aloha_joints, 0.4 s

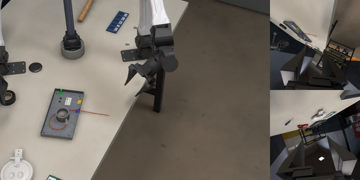R joints -8 -44 153 5 78 3, 351 -302 131, 91 8 -41, -3 99 14, 75. L joints -3 -12 135 33 40 -34, 319 197 85, 31 -76 -58, 75 57 -35, 55. Camera 1402 -29 1358, -64 14 -76, 18 98 3
[-0.050, -0.218, 2.352, 0.574, 0.690, -0.591, 0.73, -0.139, -0.766, 2.674, 0.092, 1.360, 0.058, 1.00]

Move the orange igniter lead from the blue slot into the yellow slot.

[0.149, -0.073, 2.247, 0.549, 0.712, -0.719, 0.63, -0.139, -0.766, 2.674, 0.092, 1.360, 0.058, 1.00]
